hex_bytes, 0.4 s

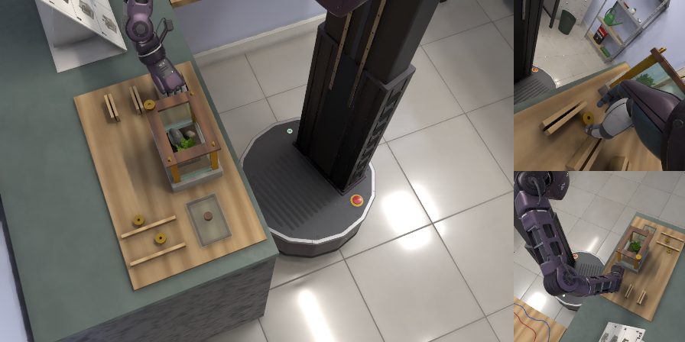R -175 1158 745, 1 100 0, 65 -1 -76, 23, tips 13 15 105, 13 64 105, 5 36 63, -9 34 56, -18 33 50. Base. Camera 2066, 2 91 42, 100 -2 0

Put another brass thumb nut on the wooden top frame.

7FE7FE855800800800B6B800800800800800800800800800800800800800800800800800800
